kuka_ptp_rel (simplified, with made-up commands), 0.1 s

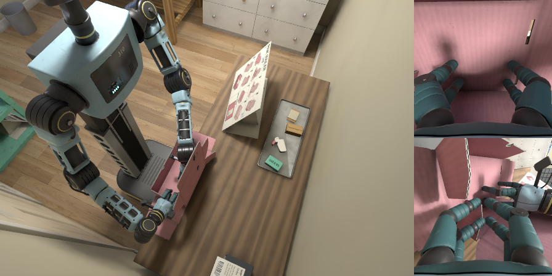R joints -2 16 10 81 67 -94 -105, 374 -214 76, 1 79 -61, -1 61 79, 5, tips 19 -10 131, 19 10 131, -19 11 131, -19 -3 128. L joints 34 -8 -71 56 29 -77 -29, 381 -74 16, 1 0 -100, 1 100 0, 79, tips 18 47 131, 19 -48 131, -19 -44 131, -19 45 131. Torso joints 857. Base. Camera 609 -398 1113, -19 43 -89, 91 41 0

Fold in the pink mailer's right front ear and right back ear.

R: GRIP(5.0)
R: SET_ring({ring_x 0.0, ring_y -1.4, ring_z 0.5})
L: GRIP(64.2)
